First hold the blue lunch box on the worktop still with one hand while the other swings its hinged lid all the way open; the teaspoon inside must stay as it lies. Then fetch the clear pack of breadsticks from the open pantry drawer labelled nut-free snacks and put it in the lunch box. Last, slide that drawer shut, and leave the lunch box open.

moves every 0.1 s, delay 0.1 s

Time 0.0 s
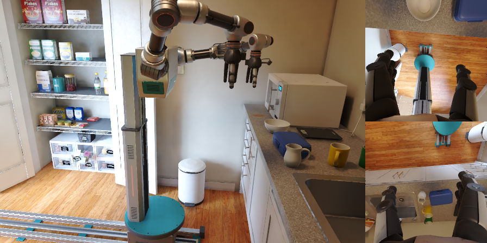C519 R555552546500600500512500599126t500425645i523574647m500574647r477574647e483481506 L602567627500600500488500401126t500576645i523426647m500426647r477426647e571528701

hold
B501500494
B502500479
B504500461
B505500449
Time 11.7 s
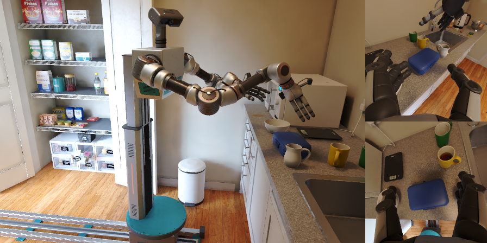C519 R645584548564576509485524404126t500425645i523574647m500574647r477574647e529572530 L607586608559531426422500438085t500557645i523423645m500454647r477459647e566591732

R500527500e500524501 L500526500e498525499
R500523500e500522500 L500523500e499523499
R500520500e500521500 L500521500e500521499
R500520500e500520500 L500520500e501520499
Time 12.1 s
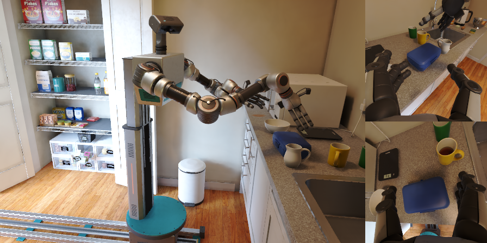C519 R645595548564576509485524404126t500425645i523574647m500574647r477574647e529582530 L607597608559531425422500438084t500556645i523423645m500454647r477459647e565602732

R500519500e500520500 L500519500e501519499
R500514500e501517500 L500515500e503517499
R500507500 L500507500
hold
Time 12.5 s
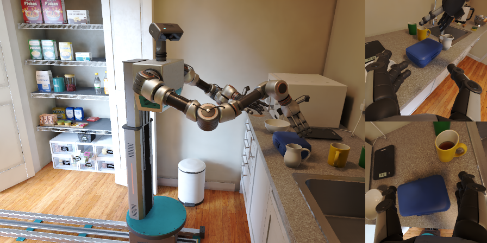C519 R645603548564576509485524404126t500425645i523574647m500574647r477574647e529591530 L607605608559531426422500438084t500556645i523423645m500454647r477459647e566610732

L499500500
hold
hold
R510504499502496498500t500501500i500498500m500498500r500499500 L501505498500499501500
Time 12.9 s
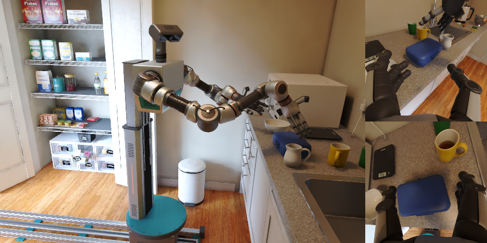C519 R645603548564576509485524404126t500425645i523574647m500574647r477574647e529592530 L607605608559531425422500438084t500556645i523423645m500454647r477459647e566611732

R519506499503492495500t500507500i500493500m500493500r500493500 L500509496501498501500e496512492
R522506498504491493500t500512500i500488500m500488500r500488500 L500511495e494516490
R522506498504491493500t500511500i500489500m500489500r500489500 L500511495e494515491
R523506499503490493500t500509499i500489499m500489499r500489499 L500510495500499500500
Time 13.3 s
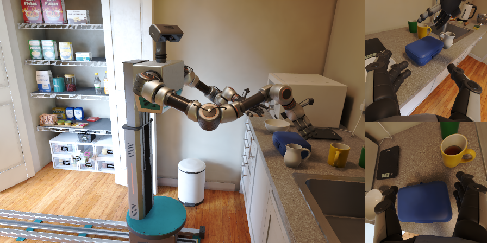C519 R651606548567572518495528404119t500431646i523567647m500567647r477567647e531590532 L607608606560532427423500437084t500556645i523423645m500454647r477459647e565615729

R522506499503491493500t500507500i500496500m500496500r500496500 L500511496501498501500
R515509499503493494500t500506500i500496500m500496500r500496500 L500511495
R508513498501495495500t500499500 L500511495501499500500
R503515499501497497500t500511502i500491501m500491501r500491501 L499511495501498500500
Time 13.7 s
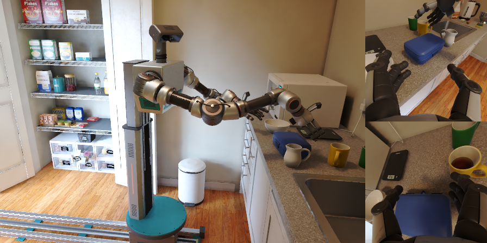C519 R660609547570564531511533406100t500440646i523558647m500558647r477558647e535586537 L607613604561533428424500435084t500556645i523423645m500454647r477459647e563619726

R500516499501498498500t500500499i500499500m500499500r500498500 L499511495500498501500
R499516500500498498500t500505500i500498500m500498500r500498500 L500511495500499501500
R499516500500498498500t500516499i500493500m500493500r500493500 L500511495501499501500
R500516500500498499500t500500499i500500499m500500499r500500499 L500511495e498504494
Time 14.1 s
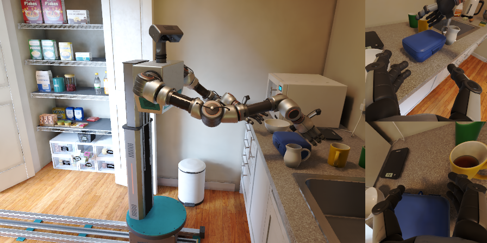C519 R661616547571561534516533407092t500444646i523554647m500554647r477554647e534589538 L607618602562534430425500433084t500556645i523423645m500454647r477459647e561622723

R499516500500498499500t500497499i500503499m500503499r500503499 L500511495500499500500e497504495
R497511503500498499500 L500510496500498500500e495508493
R494505506 L500510495e493511491
R493502507500501500500 L500511495501499501500e491512491
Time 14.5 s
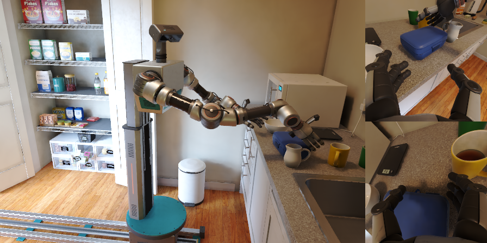C519 R660622548571560536520533408091t500445645i523554646m500554646r477554646e534592539 L607622600564535431427500432084t500556645i523423645m500454647r477459647e560625721

R493501507 L500511495501498501500e491512491
R493501508500502500500 L499510495e493510491
R493500508500503500500 L500510496501499500500
R493500508r500499501 L500511495501499500500
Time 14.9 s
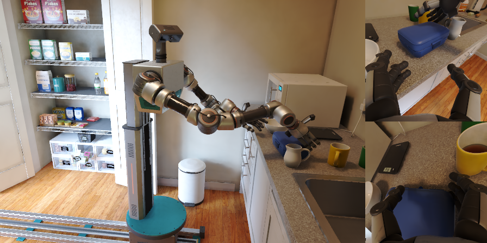C519 R657622551572560535518532407094t500443645i523555646m500555646r477556646e530598536 L607627598565536433428500431084t500556645i523423645m500454647r477459647e556630717

R493500508501502500500 L500511495501498501500
R493500508501503500500e492509495 L500511495
R494499507 L499509496500499500500
R496500504500501500500r500499500 L500506498500499500500
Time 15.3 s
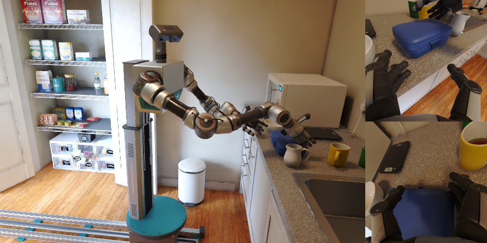C519 R654622554573560532514533407094t500443645i523555646m500555646r477556647e527603534 L607632595566538435429500429084t500556645i523423645m500454647r477459647e555632714

hold
hold
hold
R499500503
R498500505
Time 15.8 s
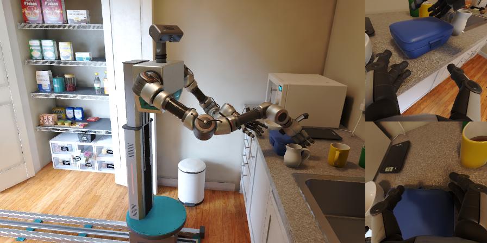C519 R653622555574560531513533406094t500443645i523555646m500555646r477556647e526604533 L607634595566538435430500429084t500556645i523423645m500454647r477459647e554633713

R497500506
R498500505 L499500500
R499501503
R499500500
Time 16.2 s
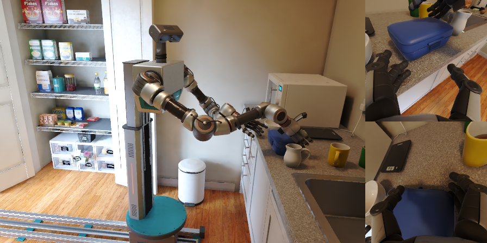C519 R652622557574560531513533406094t500443645i523555646m500555646r477556647e525605534 L607634595566538435430500429084t500556645i523423645m500454647r477459647e554633713

R499498495
R498494490
R492487489499500498500
R485482491497499497500
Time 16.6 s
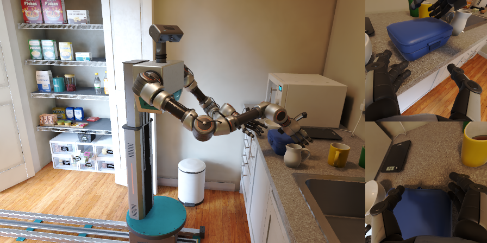C519 R651621556574560531513533406094t500443645i523555646m500555646r477555647e525605532 L607634595566538435430500429084t500556645i523423645m500454647r477459647e554633713

R478482494497499497500 L499500500
R473483496497498496500
R468491499497496496500e474511476
R464498501498494496500
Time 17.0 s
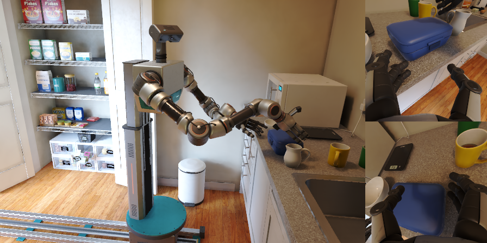C519 R642613553576557530516528405094t500443645i523555646m500555646r477555647e518608525 L607634595566538435430500429084t500556645i523423645m500454647r477459647e554633713

R461502502499493495500 L500500500
R462504502499493495500
R466510501498492493500
R470517500498491491500
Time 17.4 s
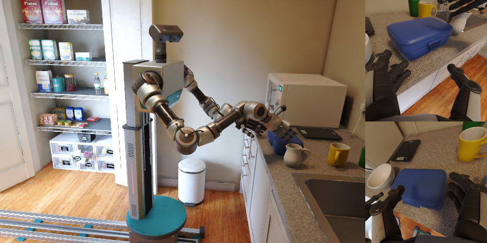C519 R626613553578553535526523406094t500443645i523555646m500555646r477555647e503615515 L607634595566538435430500429084t500556645i523423645m500454647r477459647e554633713

R474522499498491491500 L500500500
R476524499498492490500 L499500500
R477525499498492490500
R477525499498491490500
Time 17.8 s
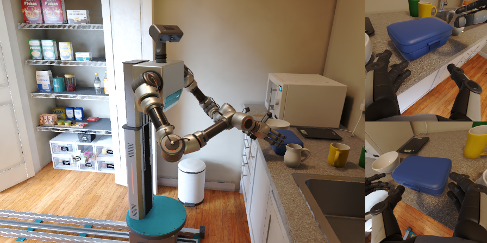C519 R614622553580543543541515410094t500443645i523555646m500555646r477555647e487621510 L606634595566538435430500429084t500556645i523423645m500454647r477459647e554633713

R478525499498491490500e470497486
R480523498499492491500
R487514498499495494500
hold
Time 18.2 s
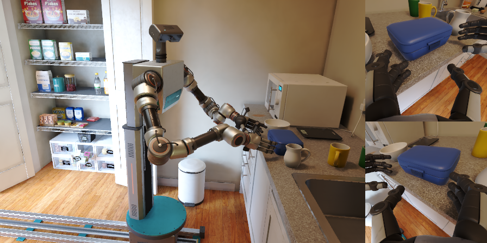C519 R604632553579532552553505415094t500443645i523555646m500555646r477555647e474621504 L606633595566538435430500429084t500556645i523423645m500454647r477459647e553633713

hold
R501500501
hold
hold
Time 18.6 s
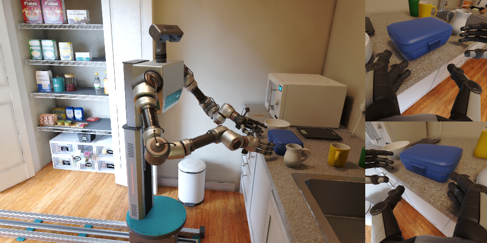C519 R603633553579531553555504416094t500443645i523555646m500555646r477555647e473621503 L606634595566538435430500429084t500556645i523423645m500454647r477459647e553633713

Rt500501500i500503502m500491501r500486500
Ri500504501
Ri500504501m500492500
Ri500506500m500496500
Ri500506500r500498500
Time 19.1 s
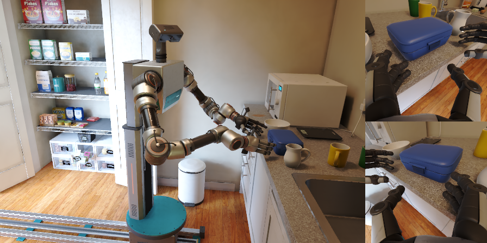C519 R603633553579531553555504416086t500444645i523559647m500548647r477543647e473621503 L606634595566538435430500429084t500556645i523423645m500454647r477459647e553633713

Ri500506500
Ri500506500
Ri500506499
Ri500506499
Ri500507499
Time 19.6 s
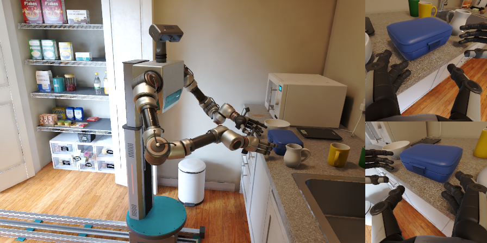C519 R603633553579531553555504416084t500444645i523568647m500546647r477542647e473621504 L606634595566538435430500429084t500556645i523423645m500454647r477459647e553633713

Ri500506499
Ri500505499
R501501500 L501500500
R508502499500499500500 L507502498
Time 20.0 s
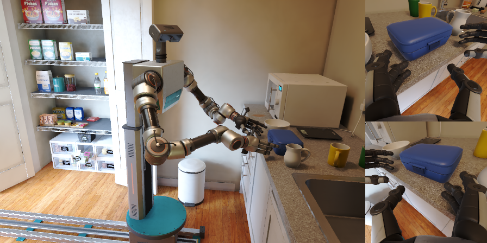C519 R603633553579531553555504416084t500444645i523576646m500546647r477542647e473621504 L606634595566538435430500429084t500556645i523423645m500454647r477459647e553633713

R515504498500498500500 L514504497500499500500
R518505497500497500500 L518505496500498500500e505497494
R519504497 L518505496e507496495
R519503498500499500500 L517503498
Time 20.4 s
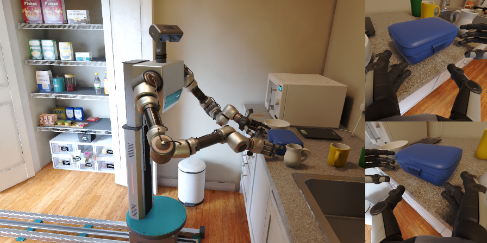C519 R609635552577531555557503418084t500444645i523577645m500546647r477542647e479619504 L612635594567538436431500427084t500556645i523423645m500454647r477459647e555633711

R518502499 L517502499
R518502499 L518502499500499500500
R519502499 L518501499
R519502499 L518501499
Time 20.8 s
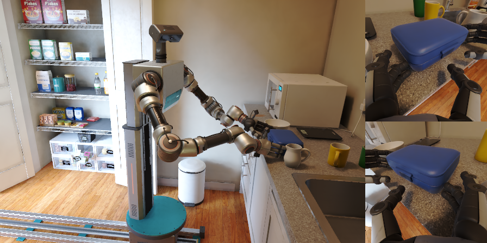C519 R618636552577531556558504419084t500444645i523577645m500546647r477542647e487618507 L620636593568538437432500427084t500556645i523423645m500454647r477459647e557631709

R517502499 L517502498e507493497
R510501500 L510501499e505495498
hold
R500500500 L500500500
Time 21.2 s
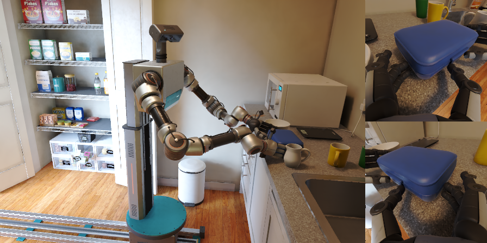C519 R624637552577531556558504419084t500444645i523577645m500546647r477542647e493618510 L626637592568538437432500427084t500556645i523423645m500454647r477459647e559629708

hold
L500500499
R500502505501502501500 L499502495499498499500
R500502511501504501500 L499503490498497498500e488513483
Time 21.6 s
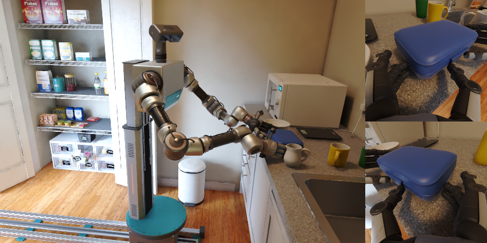C519 R624637552577531555557504418084t500444645i523577645m500546647r477542647e493618510 L626637592568537437432500426084t500556645i523423645m500454647r477459647e559629707

R500503513501504501500 L498503487498497498500e485516479
R500503516501503501500m500495500 L497504485498497498500m500506500e485515478
R501504518502503501500m500488500r500494499e500510510 L497505483498497498500m500514500r500505500e484514477
R501505519503503501500m500480500r500486499e500511511 L498505483498498498500m500521501r500512501e484512478
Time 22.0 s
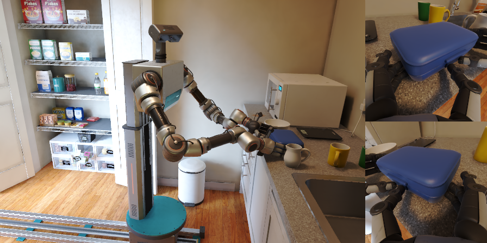C519 R623637555581531550551505414095t500444645i523577645m500557645r477550646e492621512 L626638588574533441437501422096t500556645i523423645m500442645r477451646e553635700

R501505517r500480499 L498505486r500518500
Rr500478500 L498504488r500520501
hold
hold
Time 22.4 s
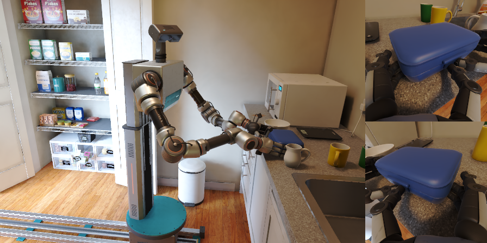C519 R623637557583531546547505412098t500444645i523577645m500560644r477553645e491624515 L626638587577532444441503420099t500556645i523423645m500439645r477447646e549638695

R502504514503498501500 L498504489497504501500
R502504514503499501500
hold
hold
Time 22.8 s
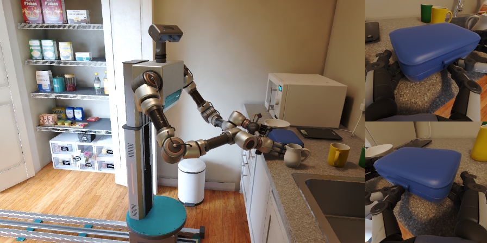C519 R623637557584531544545505411097t500445645i523577645m500560644r477553645e491626516 L626638587577532444441503419099t500555645i523423645m500439645r477447646e549638695

R502504514503498501500
R503504514503500501500
hold
Rt500501500
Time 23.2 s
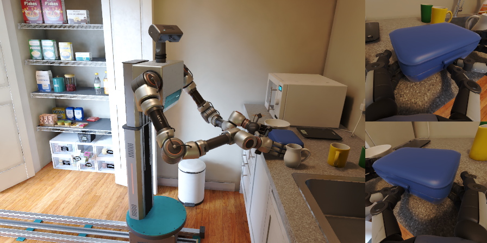C519 R624637557585531542543505410097t500445645i523577645m500560644r477553645e490628518 L626638587577532444441503419098t500554645i523423645m500439645r477447646e549638695

Rt500504499
Rt500507499
Rt500508498
R503503513506497502500t500510499
R503502512509497504500t500512499
R503501512510497505500
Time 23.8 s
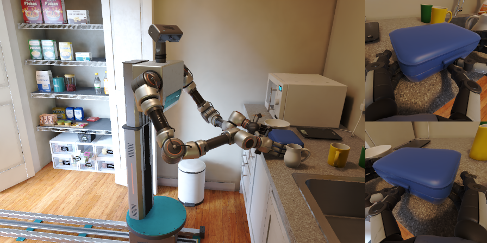C519 R623637557585531543543506410096t500446643i523577645m500560644r477554645e490628518 L626638587577532444441503420099t500555645i523423645m500439645r477447646e549638695

R504501512511497505500t500496503
R504500511512498505500t500496504
R503501511512498505500t500495505
R503501512512498505500
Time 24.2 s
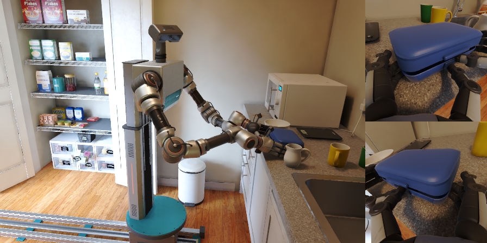C519 R624636557583531546543516411097t500445645i523577645m500560644r477556645e491626517 L626638587577532444441503420100t500556645i523423645m500438645r477447646e549638695

R503501512511497505500t500502502
R502502513511497505500t500506499
R502502513511497505500
R502502513512496505500
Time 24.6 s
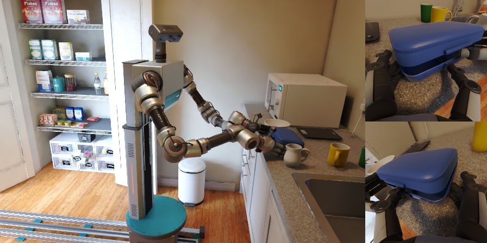C519 R624634556582530548541528413096t500444648i523577645m500558645r477556645e492625516 L626638587577532444441503420100t500556645i523423645m500438645r477447646e549638694

R502502514512496505500
hold
R501505515
hold
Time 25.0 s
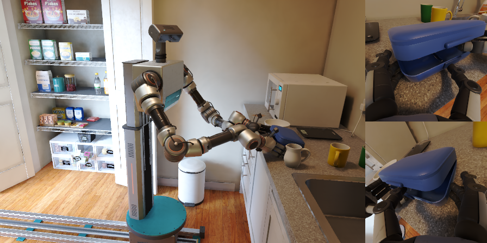C519 R625633556581530551540536416091t500448646i523577645m500557645r477557645e493623515 L626638587577532444441503419100t500556645i523423645m500438645r477447646e549638694

hold
R501504511t500495499i500491501m500495502r500495502 L499502494t500501500i500509501m500505502r500502501
R501503507504497501500i500486501 L499501498i500514501
R502501503503497501500i500486501 L500500501i500514501m500505502
R502501498502497500500i500488500m500496502r500495502 L501499506t500501500i500512500m500504502r500502501
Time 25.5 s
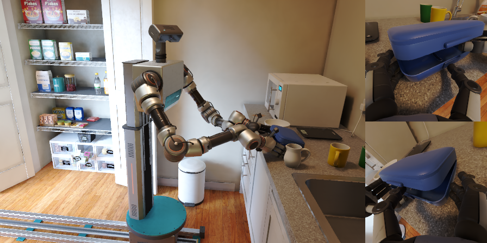C519 R624633556581529551540536416095t500446646i523569647m500558645r477558645e493623515 L625638587576532443440502420102t500556645i523431647m500436645r477444646e549638695

R502499495501498500500t500501500i500499500m500494501r500493501 L501499508t500502501i500499501m500506502r500504501
R501498493500499500500i500502501r500495501 L501498508t500499501i500498501m500505502r500504501
R500497494t500504500i500502500m500495500r500495500 L501498506t500496501i500498501m500505501r500502501
Rt500505501i500499501m500499501r500499501 Lt500495500i500502500m500504500r500501500
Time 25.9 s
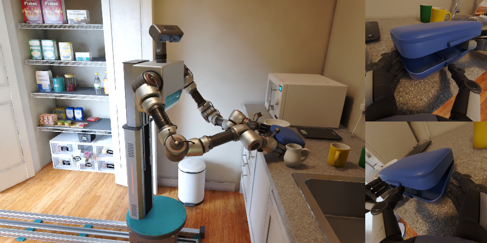C519 R625633554580529553542536417091t500444645i523562647m500553647r477552646e493622514 L626637590575531441438500421099t500558646i523436647m500441647r477448647e549638699

R500500499t500505500i500497500 Lt500501499i500502499m500502499r500496499
Rt500506500i500496500m500500501 Li500507499
Rt500506500i500496500m500498500r500499500 Lt500493500i500502500m500503500r500502500
Rt500506500r500498500 Lt500478500i500508502m500510501r500510501
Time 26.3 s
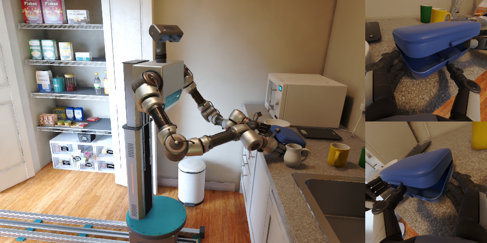C519 R625632553579529553542536417085t500449646i523560647m500552647r477552647e493621513 L626637591574531441438500422093t500556645i523439647m500445647r477446647e549638700

Rt500501500i500500501m500500499r500500499 L499498502498498501500t500502500i500502500m500499500r500499500
Rt500497500i500501500m500502500r500501500 L496495505494495504500t500507499i500503499
Rt500495500m500503500r500502500 L495492507491492506500e482513490
Rt500495500i500501499r500502500 L496491507491491506500e475516483
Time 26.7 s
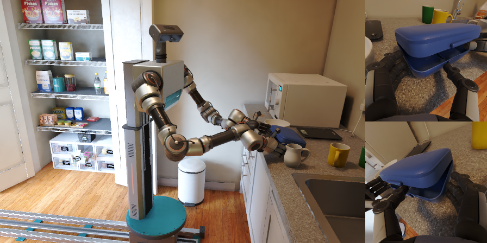C519 R625632553579529553542536417082t500452646i523559648m500551647r477551647e493621513 L625636592576531442441495420085t500550646i523445648m500447647r477448647e548639699

R500500500t500491499i500496499m500503500r500503500 L501493505493490505500m500499500r500498500e474515476
Rt500491498 L506497502497489502500e479510471
Rt500492499 L506500500499492500500
Rt500494499
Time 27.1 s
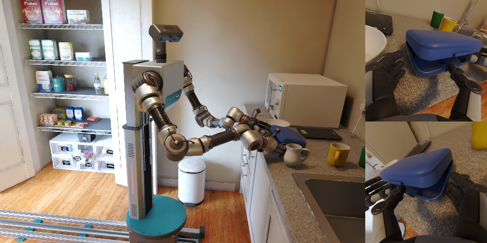C519 R625632553579529553542536417092t500444645i523556647m500554647r477554647e493621513 L626633594581531451454483413094t500556645i523445647m500444647r477445647e538645690

Rt500497500
hold
Rt500500499 L502500500501496500500
Rt500501500 L504500500502491499500
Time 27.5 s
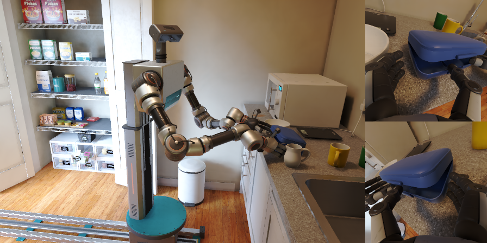C519 R625632553579529553542536417097t500440645i523555647m500555647r477555647e493621513 L626633594583530453456483412095t500557645i523445647m500444647r477444647e537646688

Rt500502500 L504501499502492498500
L503503500503497498500
L501504501503499499500
Rt500502501 L500505501503500499500
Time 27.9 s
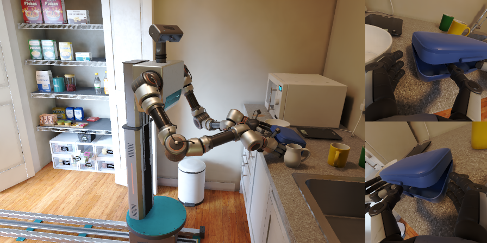C519 R625632553579529553542536417096t500441644i523555647m500555647r477555647e493621513 L628634594587530462464487408095t500557645i523445647m500444647r477444647e535646683

Rt500502501
Rt500502501 L500503500501500500500
Rt500502500
Rt500502500 Lt500501500
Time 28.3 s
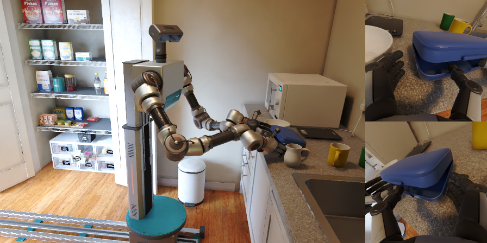C519 R625632553579529553542536417095t500442645i523555647m500555647r477555647e493621513 L628635594588530463464489407095t500557645i523445647m500444647r477444647e535646683

hold
R501496498497504499500
R502490496492509497500
R503486497490510496500 L500502500
R504484498491510496500
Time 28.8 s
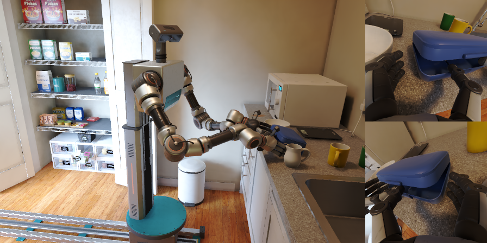C519 R625630552583531546538531413094t500443645i523555647m500555647r477555647e492623514 L628635594588530463464489407095t500557645i523445647m500444647r477444647e535646683

R507482498495507497500
R509480498498503499500
R511480499
R512481499
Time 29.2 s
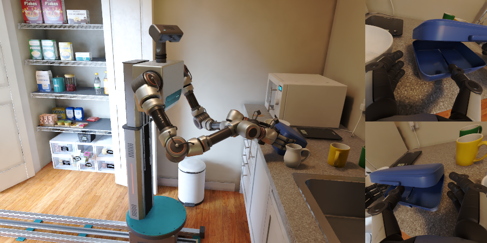C519 R628622551588531535530521407094t500443645i523555647m500555647r477555647e494626519 L628635595588530463464489407095t500557645i523445647m500444647r477444647e535646683

R513482499 Lt500501501
R515481500t500499500
R516483499 Lt500500501
R517485499e516486501
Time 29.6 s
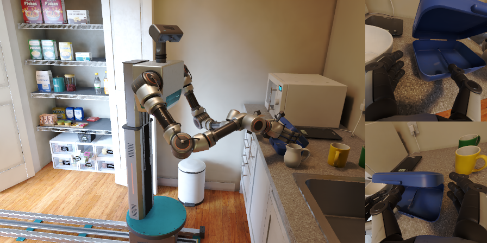C519 R634614551588531535530521407094t500444645i523555647m500555647r477555647e501621519 L628635595588530463464489407096t500558645i523445647m500444647r477444647e535646683

R519487499e517485502
R520487499
R520489499 Lt500500499
R521491499
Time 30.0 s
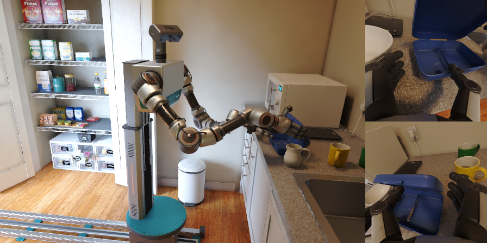C519 R642607550588531535530521407094t500443645i523555647m500555647r477555647e509614521 L628635595588530463464489407095t500557646i523445647m500444647r477444647e535646683

R522492498
R522493499
R515496499
Lt500501500
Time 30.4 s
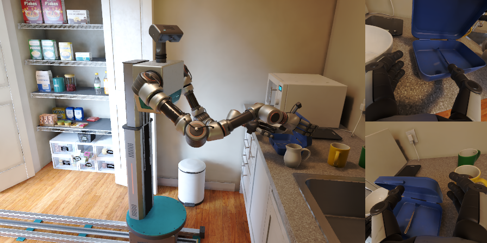C519 R651604550588531535530521407094t500443645i523555647m500555647r477555647e517608524 L628635594588530463464489407095t500557645i523445647m500444647r477444647e535646683

R501500499
hold
hold
hold
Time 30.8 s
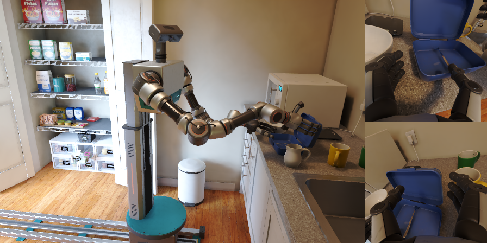C519 R653603550588531535530521407094t500443645i523555647m500555647r477555647e519607525 L628635594588530463464489407095t500557645i523445647m500444647r477444647e535646683

R480492493497500499500t500504500i500496500m500498500r500497500 L499497500
R459485485494500498500t500510500i500491500m500492500r500492500 L498492500
R452489478494500498500t500512500i500488500m500490500r500489500e460510466 L496487500
R453496474495499498500t500510500i500488500m500490500r500489500e458506466 L493484501e504498502
